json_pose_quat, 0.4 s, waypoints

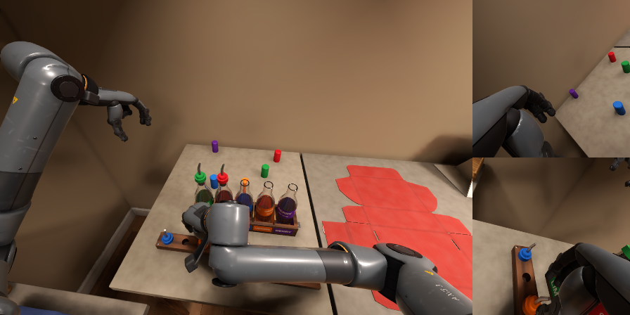R 364 147 100, 3 4 -100, 62 78 5, 38, tips 16 19 124, 26 74 125, 6 74 125, -13 40 66. L 539 357 319, 6 -1 -100, -97 25 -7, 64, tips 16 -6 123, 27 -87 125, 6 -87 125, -13 -40 66. Base. Head 8 41. Camera 133 11 599, 75 10 -66, 13 -99 0
{"right": {"position": [0.364, 0.147, 0.100], "rotation": [0.008, 0.327, 0.945, 0.025], "gripper": 0.038, "thumb": [0.016, 0.019, 0.124], "index": [0.026, 0.074, 0.125], "middle": [0.006, 0.074, 0.125], "ring": [-0.013, 0.040, 0.066]}, "left": {"position": [0.539, 0.357, 0.319], "rotation": [0.022, -0.614, 0.789, -0.025], "gripper": 0.064, "thumb": [0.016, -0.006, 0.123], "index": [0.027, -0.087, 0.125], "middle": [0.006, -0.087, 0.125], "ring": [-0.013, -0.040, 0.066]}, "base": [0.000, 0.000, 0.000], "head": [0.131, 0.719]}

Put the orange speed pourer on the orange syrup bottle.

{"right": {"position": [0.364, 0.147, 0.059], "middle": [0.006, 0.075, 0.124]}, "left": {"thumb": [0.016, -0.007, 0.123], "ring": [-0.013, -0.041, 0.066]}, "head": [0.133, 0.720]}
